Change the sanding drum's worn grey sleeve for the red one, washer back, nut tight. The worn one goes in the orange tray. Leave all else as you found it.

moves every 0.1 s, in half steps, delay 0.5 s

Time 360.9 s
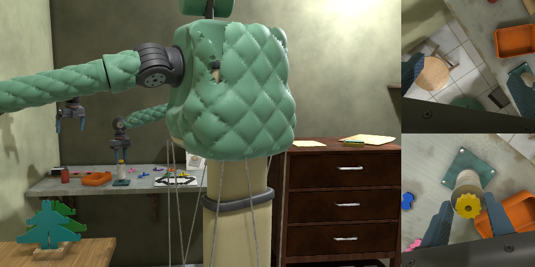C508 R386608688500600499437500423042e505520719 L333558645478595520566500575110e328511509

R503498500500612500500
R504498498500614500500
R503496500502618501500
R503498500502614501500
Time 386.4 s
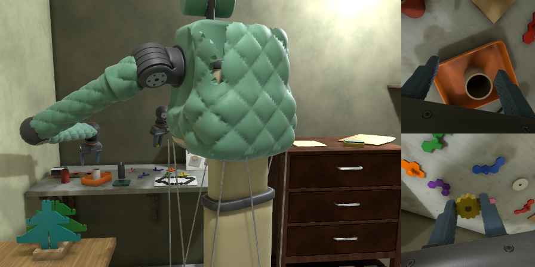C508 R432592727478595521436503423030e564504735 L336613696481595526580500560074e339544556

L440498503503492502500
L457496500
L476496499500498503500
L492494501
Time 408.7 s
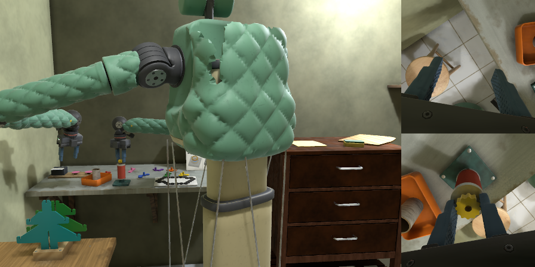C508 R386608688500600500591500458030e513559703 L331593640478596519564500577066e332520505

hold
hold
R503496500500500500500
hold
hold
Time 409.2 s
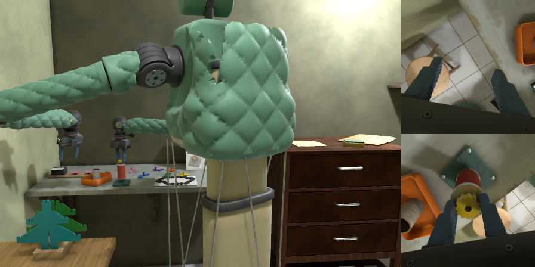C508 R386608688500600500590500457030e513559703 L331593640478596519564500577066e332520505

hold
R503496500500500500500
hold
hold
hold
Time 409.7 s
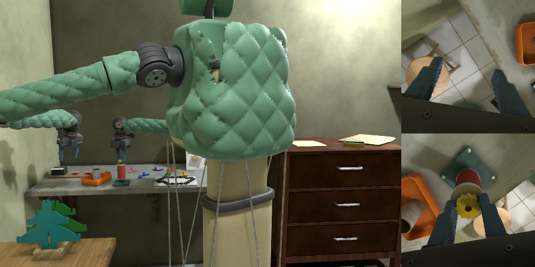C508 R386608688500600500590500456030e512559702 L332593640478596519564500577066e332520505

hold
R503496500500498500512
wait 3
R502496497500476500500
R502494497500440500500
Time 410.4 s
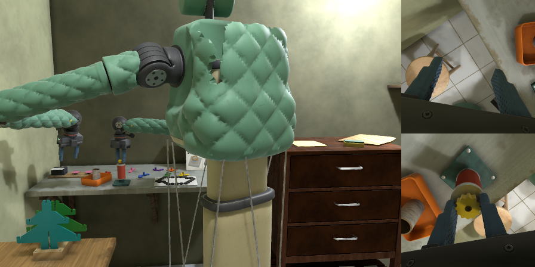C508 R386608688500600500590500456030e512559702 L332593640478596519564500577066e332520505

R504492498500416500500
R503492500499402502500
R503494500499390502500
R503494500500384500500
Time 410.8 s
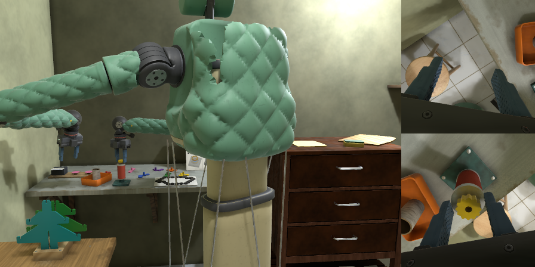C508 R386608689500600500590500456042e512559702 L332593640478596519564500577066e332520505

R503496500500384500500
R503498500500380500500
R503498500500384500500
R503496500498382499500
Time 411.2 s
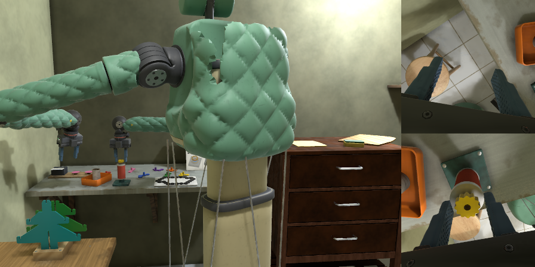C508 R386608688500600500600500510042e512552707 L331593640478596519564500577066e332520505

R503496500498384499500
R503496500499384502500
R503496500499382502500
R503496500500382500500e482476501
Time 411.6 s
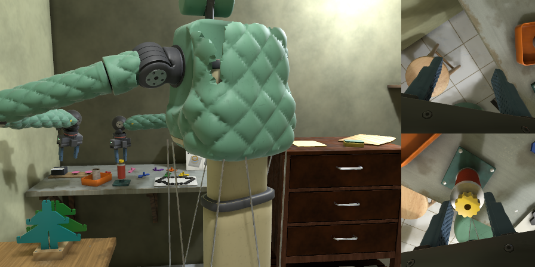C508 R386608688500600500558500581042e511542712 L331593640478596519564500577066e332520505

R502496497500382500500
R502498497500386500500
R503496500500386500500
R503496500498386499500
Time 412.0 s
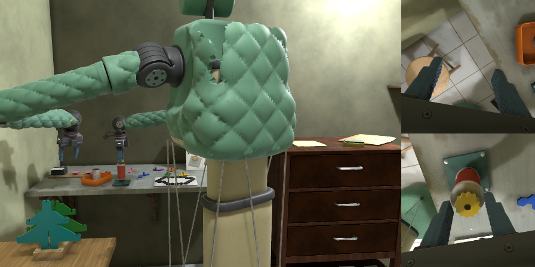C508 R386608688500600500477500597042e509534716 L331593640478596519564500577066e332520505

R503496500498388499500
R503498500500390500500
R503498500499388502500
R503496500500390500500
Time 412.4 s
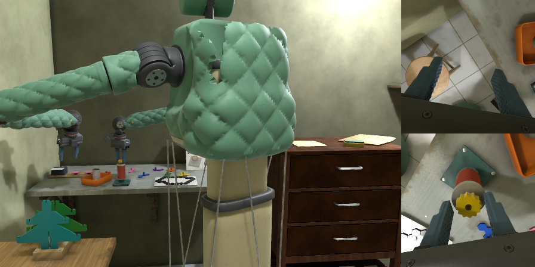C508 R386608688500600500412500547042e507527718 L332593640478596519564500577066e332520505

R504496501500388500500
R503496500500412500480
R504498498500456500500
hold
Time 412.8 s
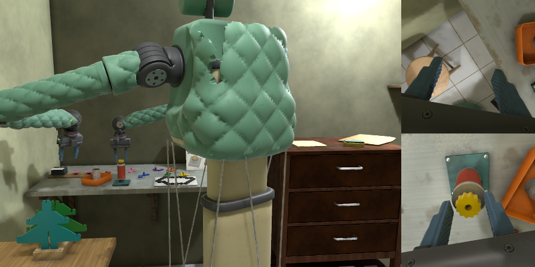C508 R386608688500600500406500466042e505521719 L331593640478596519564500577066e332520505

hold
hold
R503496500500500500500
R503496500500524500490
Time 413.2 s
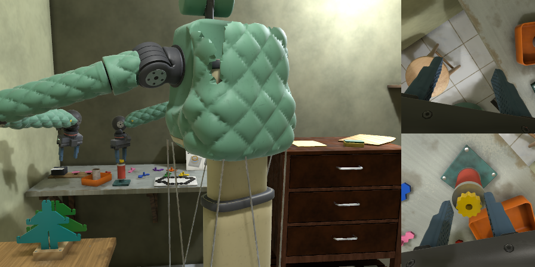C508 R386608688500600500454500411042e504516720 L332593640478596519564500577066e332520505

R503496500500568500500
R503496500500600500500
R503496500500612500500
R504496501500612500500
R504496501500614500500
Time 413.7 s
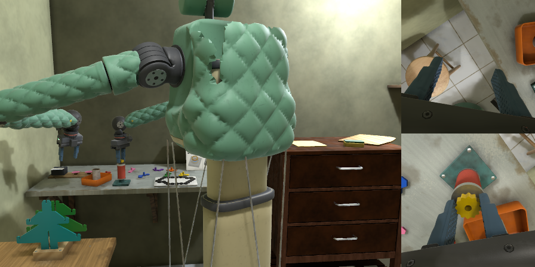C508 R386608688500600500457500410030e504516720 L331593640478596519564500577066e332520505

R504496501500612500500e496540485
R504496501500612500500
R504496501500610500500
R504496501500612500500
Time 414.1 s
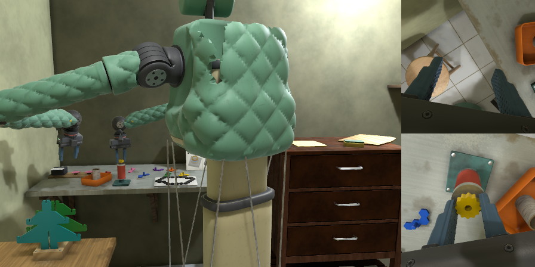C508 R386608688500600500409500460030e505520719 L331593640478596519564500577066e332520505

R504496501500616500500
R504496501500618500500
R504496501501620498500
R504496501501618498500
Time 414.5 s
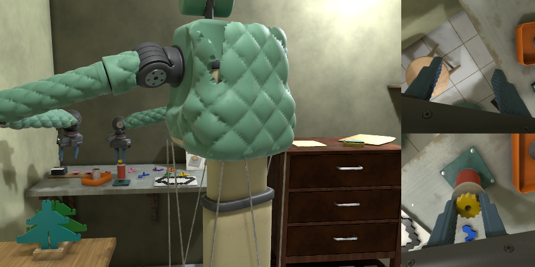C508 R386608688500600500408500539030e507526718 L331593640478596519564500577066e332520505

R504496501500616500500
R504496501500618500500
R504496501501616498500e493546472
R506496499501616498500
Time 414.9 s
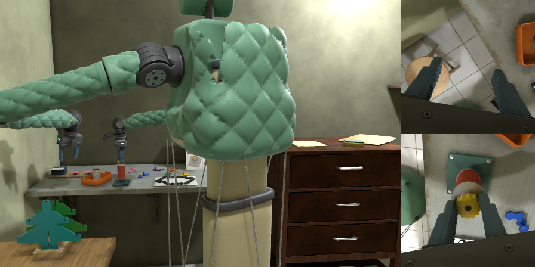C508 R386608688500600500469500595030e509533716 L331593640478596519564500577066e332520505

R506496499500618500500
R504496498500618500500
R506496499500618500500
R504496498500616500500
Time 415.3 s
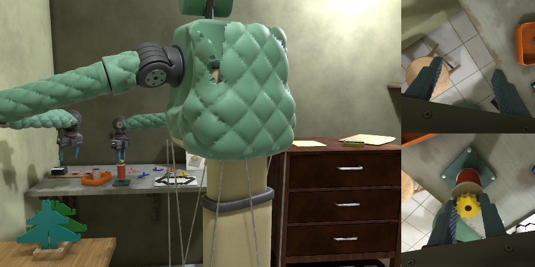C508 R386608688500600500551500586030e511540713 L331593640478596519564500577066e332520505

R503496500500608500500
R503496500500564500500
R503496500500524500500
hold
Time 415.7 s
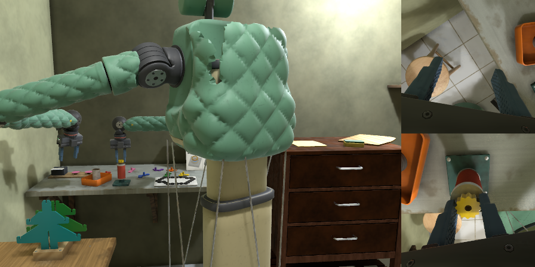C508 R386608688500600500600500508030e512552707 L331593640478596519564500577066e332520505

hold
R503496500500498500512
hold
hold
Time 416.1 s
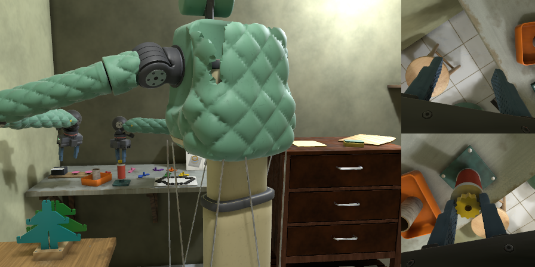C508 R386608688500600500591500459030e513558703 L332593640478596519564500577066e332520505

hold
R504496498500488500500
R502496497500448500500
R501496498500406500500
R501496498500386500500
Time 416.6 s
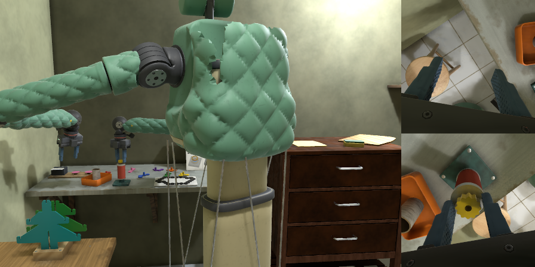C508 R386608689500600500591500458042e512558703 L332593640478596519564500577066e332520505

R503496500500380500500
R503496500500384500500
R504496501500382500500
R506496499498384499500e483466510
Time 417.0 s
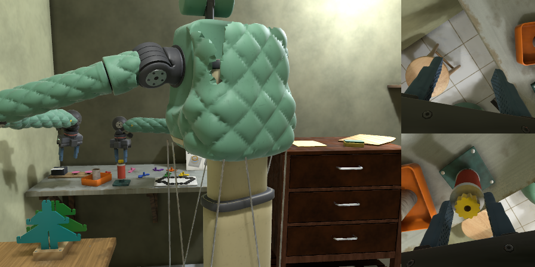C508 R386608688500600500598500481042e512556705 L332593640478596519564500577066e332520505

R503496500498382499500
R501498498499384502500
R503496500499384502500 L503498500
R504496498500382500500
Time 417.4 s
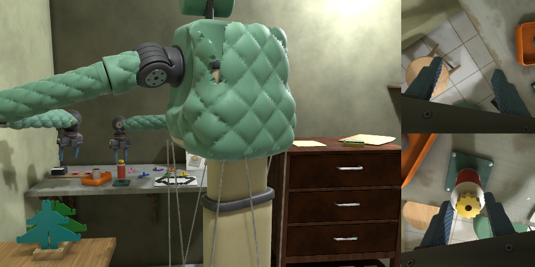C508 R386608688500600501578499562042e511546710 L331593640478596519564500577066e332520505

R503494500500382500500
R503496500500384500500
R503496500498384499500
R504498498498386499500
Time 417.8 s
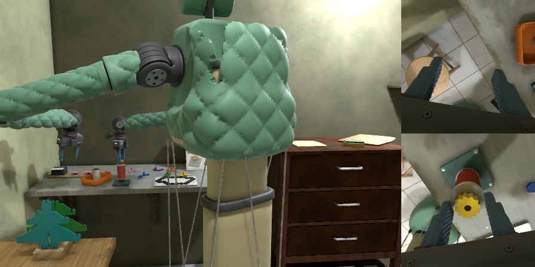C508 R386609688500600500504500600042e509538714 L331593640478596519564500577066e332520505

R503496500499388502500
R503496500499388502500
R503496500500390500500
R503496500500388500500
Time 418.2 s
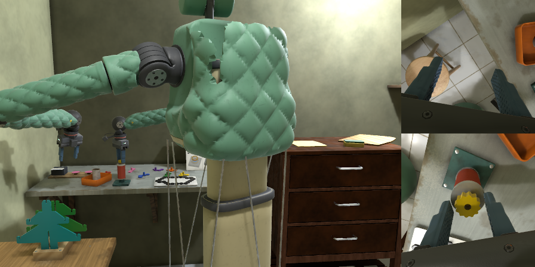C508 R386608688500600501427500568042e508530717 L331593640478596519564500577066e332520505

R503496500500390500500
R503496500500390500500
R503496500500388500480
R503496500500420500500
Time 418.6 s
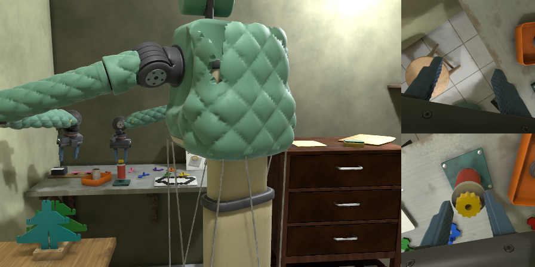C508 R386608688500600500400500493042e506523719 L332593640478596519564500577066e332520505

R504498498500464500500
hold
hold
R503496500500532500500
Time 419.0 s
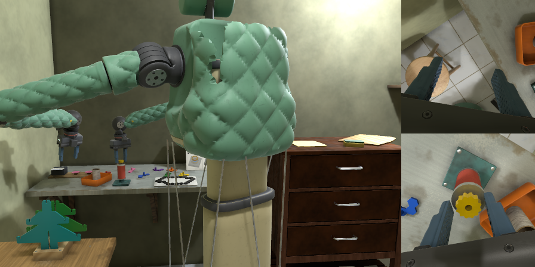C508 R386608688500600500436500423042e505518720 L331593640478596519564500577066e332520505

R503496500500576500500e494530488
R503496500500604500500
R504496501500612500500
R504496501500614500500
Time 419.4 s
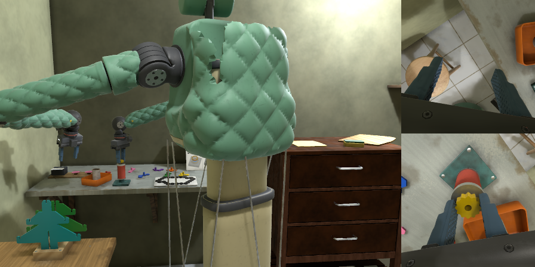C508 R386608688500600500458500409030e504516720 L331593640478596519564500577066e332520505

R504496501500614500500
R504496501500612500500
R503496500500610500500
R503496500500612500500
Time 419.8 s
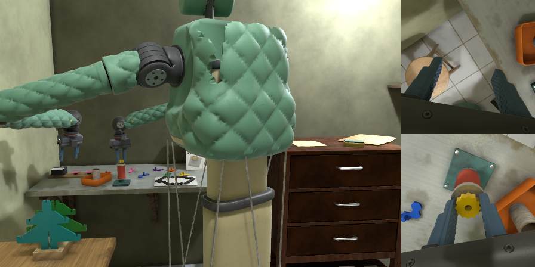C508 R386608688500600500417500444030e505519719 L331593640478596519564500577066e332520505

R504496501500614500500
R504496501500616500500
R504496501500618500500
R504496501500618500500
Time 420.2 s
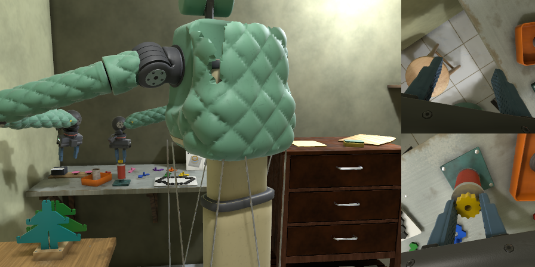C508 R386608688500600500403500523030e507525718 L331593640478596519564500577066e332520505

R504496501500616500500
R504496501500618500500
R503496500500620500500e495548474
R503496500500618500500
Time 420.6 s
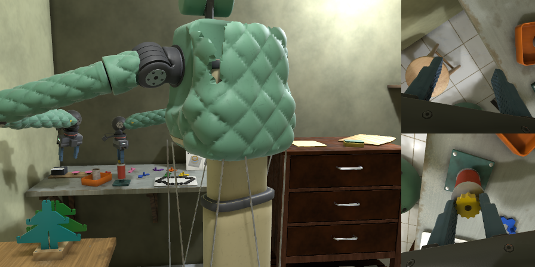C508 R386608688500600500452500588030e508531717 L331593640478596519564500577066e332520505

R503496500500616500500
R504496501500618500500
R504496501500616500500
R504496501500618500500
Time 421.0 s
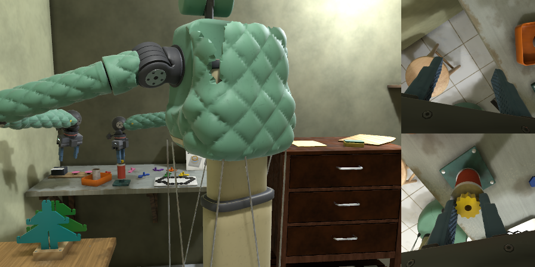C508 R386609688500600500536500593030e510538714 L331593640478596519564500577066e332520505

R503496500500620500500
R503496500500598500500
R503496500500556500500
hold
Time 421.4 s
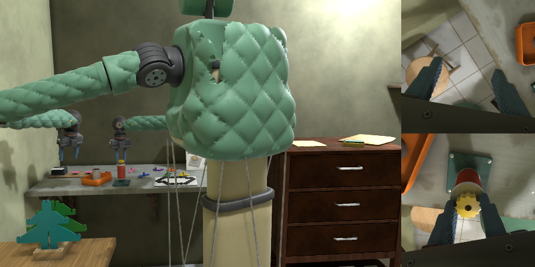C508 R386609688500600500594500535030e511547710 L331593640478596519564500577066e332520505

R504496501500502500500
hold
hold
R503496500500500500500
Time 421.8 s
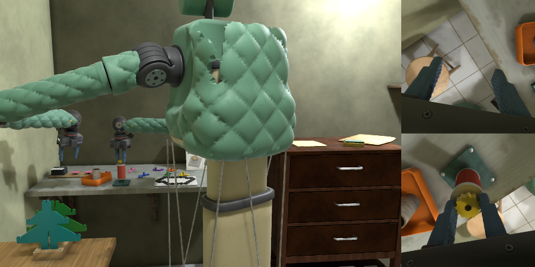C508 R386609688500600500592500461030e512556704 L332593640478596519564500577066e332520505

hold
hold
hold
R503496500500500500500
hold
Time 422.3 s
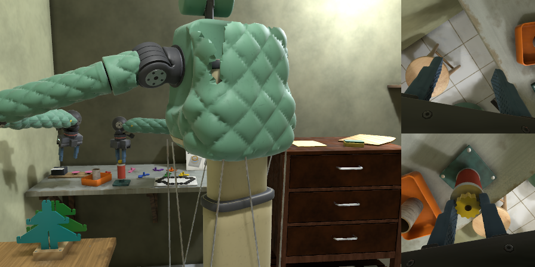C508 R386609688500600500591500458030e513557704 L331593640478596519564500577066e332520505

hold
hold
R503496500500498500512
hold
hold
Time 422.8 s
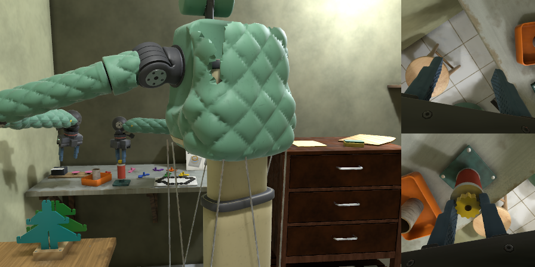C508 R386609688500600500590500457030e512557704 L332593640478596519564500577066e332520505

hold
R502498497500494500500
R502498497500460500500
R503496500500422500500
R503494500500396500500
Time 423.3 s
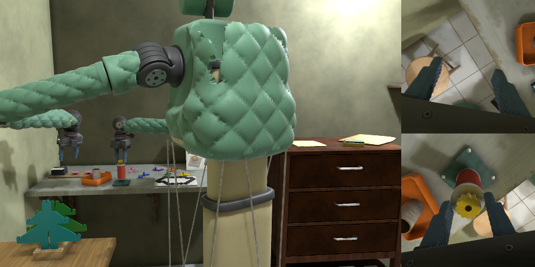C508 R386609689500600500590500457042e513557704 L332593640478596519564500577066e332520505

R503496500500388500500
R503496500500384500500
R504496501500384500500
R504496498500382500500
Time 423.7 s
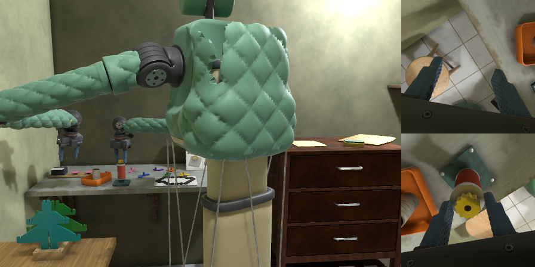C508 R386609688500600500597500475042e512556704 L331593640478596519564500577066e332520505

R504496498499384502500
R503496500497384500500
R502496501500382500500
R501496498500384500500
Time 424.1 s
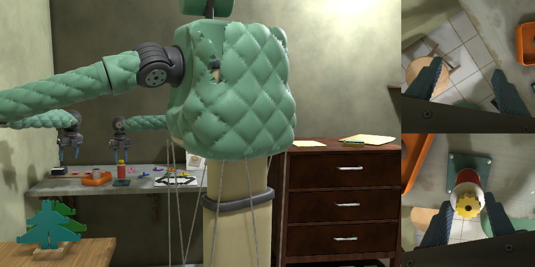C508 R386609688501600500584499554042e511547710 L331593640478596519564500577066e332520505

R504496498500384500500
R503496500500384500500
R503496500498384499500
R503496500497384500500
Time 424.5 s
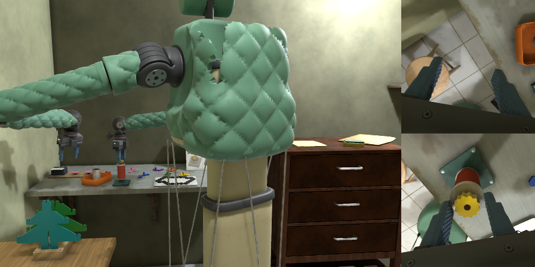C508 R386609688500600500514500599042e510537714 L332593640478596519564500577066e332520505

R504498498499386502500
R503496500500386500500
R503496500500390500500
R503496500500390500500
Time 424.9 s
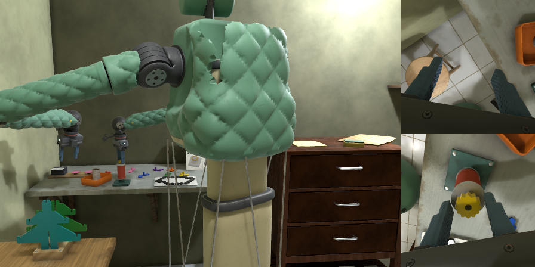C508 R386609688500600501435500576042e508530717 L331593640478596519564500577066e332520505

R503496500500390500500e484490495
R503496500500386500500
R503498500500386500500
R503496500500402500480
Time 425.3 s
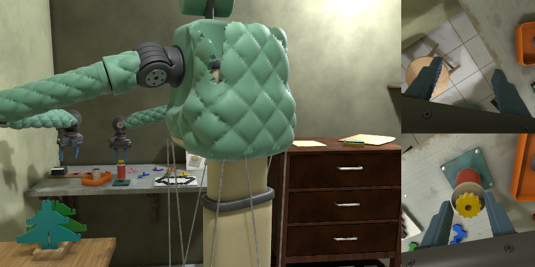C508 R386609688500600500400500503042e506523719 L332593640478596519564500577066e332520505

R504496498500442500500
R503496500
hold
R503496500500514500500
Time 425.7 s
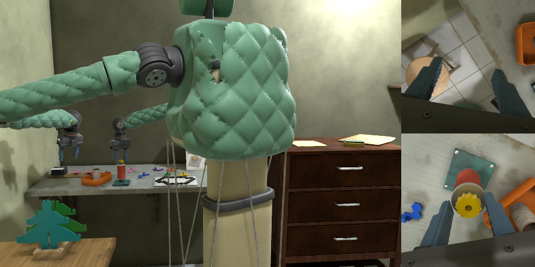C508 R386609688500600500429500429042e505519719 L331593640478596519564500577066e332520505

R503496500500554500500
R503496500500592500500
R503496500500610500500
R504496501500612500500
